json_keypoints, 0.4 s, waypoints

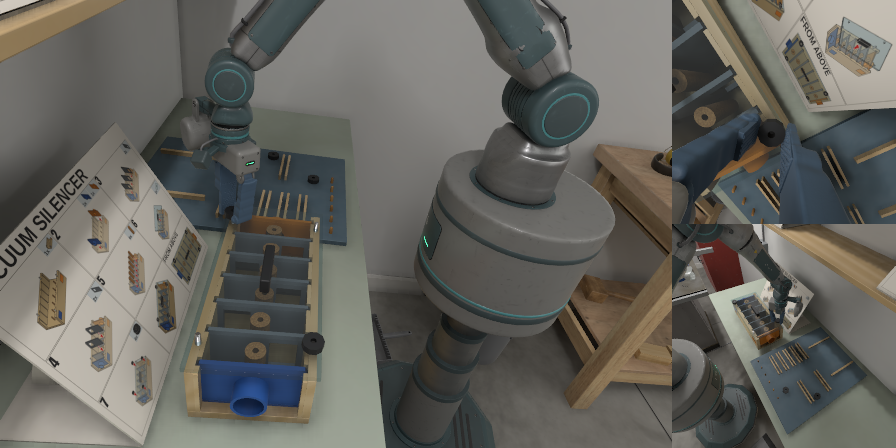R 573 147 131, 1 0 -100, 78 -62 0, 30. Base. Camera 353 820 621, 2 -81 -58, -98 -12 14
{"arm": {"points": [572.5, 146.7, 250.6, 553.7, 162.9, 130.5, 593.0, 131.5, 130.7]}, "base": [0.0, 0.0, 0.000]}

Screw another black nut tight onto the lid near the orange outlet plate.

{"arm": {"points": [567.8, 144.0, 251.3, 551.2, 171.5, 131.1, 585.0, 115.7, 131.4]}, "base": [0.1, 0.1, 0.000]}
